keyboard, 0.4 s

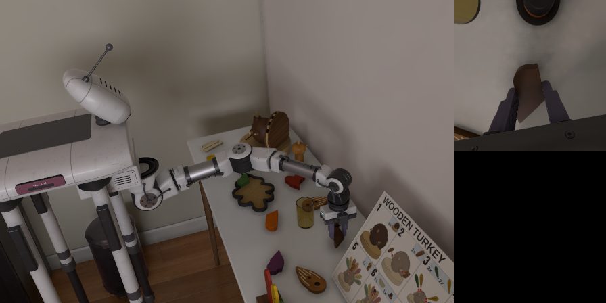R 252 1095 1173, 0 100 1, 97 0 22, 34. Base. Camera 1144, -6 52 85, 99 12 0

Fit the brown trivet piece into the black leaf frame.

> a71 r27 w12 q28 x32
